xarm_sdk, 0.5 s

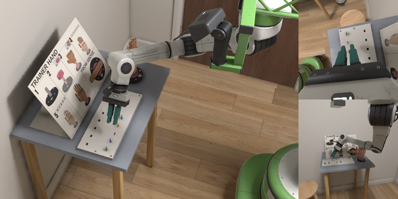R 803 167 106, 6 55 -83, 99 -13 -1, 14. Base. Camera 461 1322 1641, 11 -64 -76, -98 -20 3
arm.set_servo_cartesian([803.4, 167.1, 105.7, -179.5, -33.7, 82.5])
arm.set_gripper_position(130)
base.move(0.0, 0.0, 0.0)

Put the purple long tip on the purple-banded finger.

arm.set_servo_cartesian([803.0, 199.7, 44.5, -180.1, -37.5, 82.4])
